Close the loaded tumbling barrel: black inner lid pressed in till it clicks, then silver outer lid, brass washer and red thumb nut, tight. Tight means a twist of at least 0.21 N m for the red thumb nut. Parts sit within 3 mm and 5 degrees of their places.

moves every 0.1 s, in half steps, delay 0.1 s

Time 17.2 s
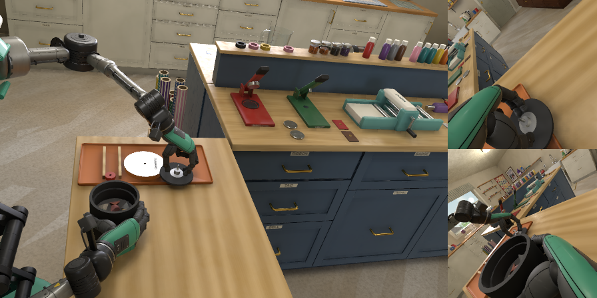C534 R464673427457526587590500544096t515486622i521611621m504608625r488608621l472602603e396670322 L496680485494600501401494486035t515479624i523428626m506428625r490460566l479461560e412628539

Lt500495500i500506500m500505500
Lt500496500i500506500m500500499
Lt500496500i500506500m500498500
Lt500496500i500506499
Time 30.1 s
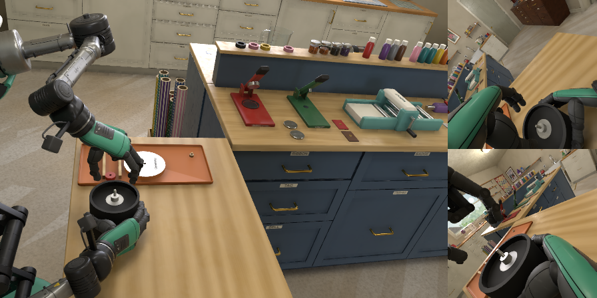C534 R464673427457526587590500544096t515487622i520610621m504608625r487608621l472602603e396670322 L464646427506599513401508490071t515496625i524407624m506413625r490460576l479462564e431599504

Lt499522484i498478487m499475488r497425509l489417507
Lt500509492m499487492r502453491l493437483
Lt500504496m500494496r503485493l499473481
Lr502492496l501493492
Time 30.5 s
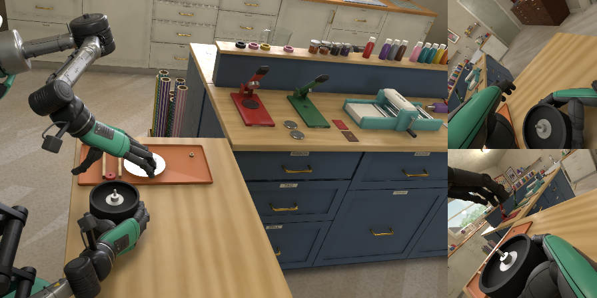C534 R464673427457526587590500544096t515487622i520610621m504608625r487608621l472602603e396670322 L464646427506599513401508490096t515535608i521371608m504373610r485377608l469382592e431599504

Rt500514503i500493503m501490502r500494502 L501502509500504500500t500496504i500505504m500504504r501502503l503504504
Rt500527504i500487505m501487502r500492502 L501508524499508502500m500505504r500503503l502504504
Rt500530504i500485505m501486502 L504516547497514503500t500496504i500505504m500505504r500505504l501504504
Rt500532504m500485502r500492502l500499500 L508524570497522503500t500496503i500504503m500504503r500503503l501502502
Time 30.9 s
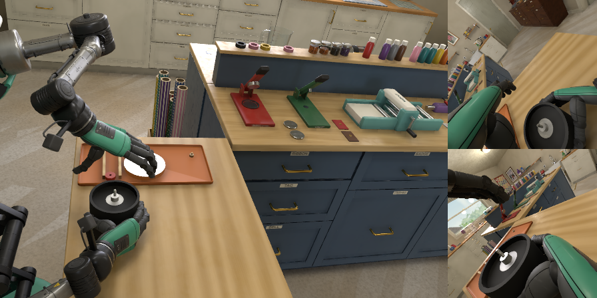C534 R464673426457526587590500544096t515487622i520610622m504608625r487607621l472602603e396670322 L464647429506599513401507493096t515533610i521374610m504374612r487374608l471380589e431600507

Ri500485504r500490503 L510532586497528503500i500503503
L509536594496530505500i500499500m500499500e435540618
L510536597493532506500t500496502i500502501m500502500e417536613
L511536600493532506500t500500501i500501501m500501501
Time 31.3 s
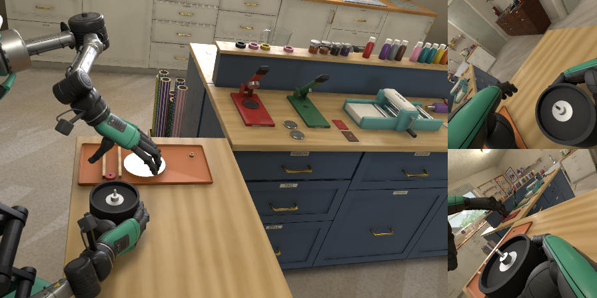C534 R464673426457526587590499544096t515487622i520609622m504607625r487607622l472601603e396670322 L466654446506599510401505511096t515529613i521378613m504377615r487377611l471382591e421607529

L511534600496532505500t500498501i500503502m500501501
L511540600496530505500t500492504i500506503m500502501
R499500502 L512536598494530504500t500501499i500499500m499500500
L512536598494532504500t500501500i500501500m500501500
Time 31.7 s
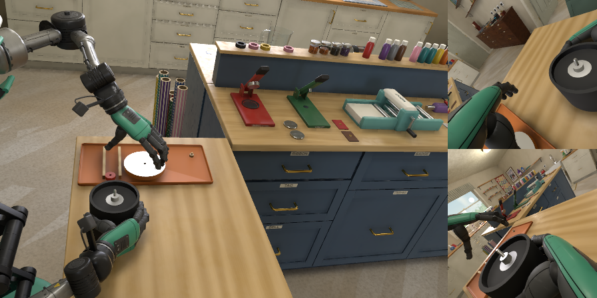C534 R464673426457526586590499545096t515487622i520609622m504608625r487607622l472601603e396670322 L468662467503600505406501534096t515526615i521381615m504378615r487377611l471382591e401616547

L512538593497530503500t500505498i500497498m500499500
L511542584497526503500t500502499
L508542566497520503500
L506538539499514502500
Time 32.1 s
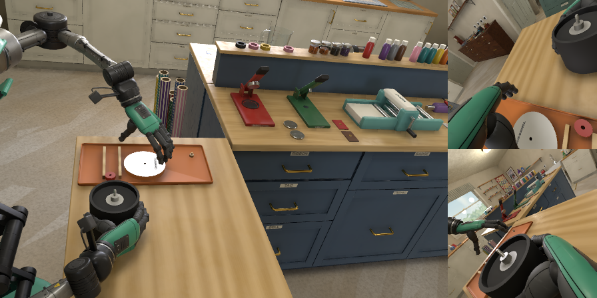C534 R464673426457526586590499545096t515487622i520609622m504608625r487607622l472601603e396670322 L471670486501600501415500553096t515528614i521380614m504378615r487377611l471382591e386621554

L503528519
L501514507500502500500
hold
hold
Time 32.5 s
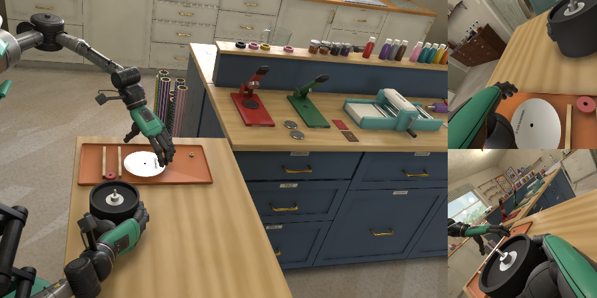C534 R464673426457526586590499545096t515487622i520609622m504608625r487607622l472601603e396670322 L471676492500600500419500559096t515528614i521379614m504378615r487377611l471382591e383623555

L498514499e503496499
L498530499
L497538501499498502500
L497540501
